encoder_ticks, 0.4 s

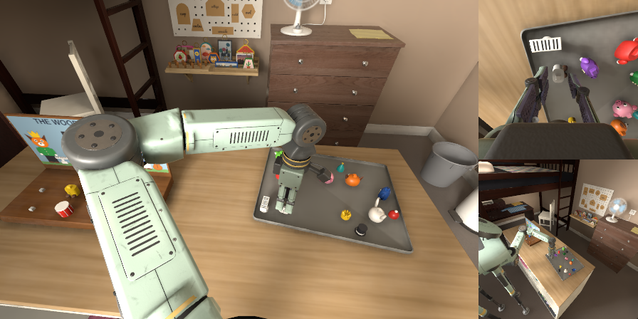R joints -47 104 90 117 77 83 39, 649 -90 843, 0 0 -100, 95 -30 0, 37. Torso joints 617. Base. Head 5 42. Camera 239 7 1354, 74 6 -67, 9 -100 0
1512,3233,3077,3379,2930,2997,2486,37,617,0,0,2048,2104,2526

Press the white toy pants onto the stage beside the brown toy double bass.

1516,3220,3100,3383,2952,2982,2480,12,617,0,0,2048,2105,2526
